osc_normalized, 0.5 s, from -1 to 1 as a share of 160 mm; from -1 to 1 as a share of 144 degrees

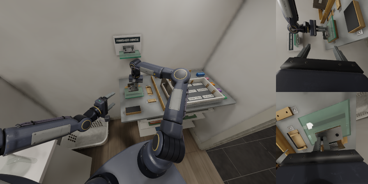R 558 -309 77, 0 0 -100, 53 85 0, 9. L 447 -76 173, 52 -81 -28, -15 24 -96, 80. Base. Head -29 48. Camera 43 -40 655, 58 -33 -74, -49 -87 0

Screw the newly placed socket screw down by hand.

[0.001, 0.003, -0.001, -0.001, 0.000, -0.427, 1.00, 0.000, 0.000, 0.000, 0.000, 0.000, 0.000, -0.45, 0.000, 0.000, 0.000, 0.000, 0.000]
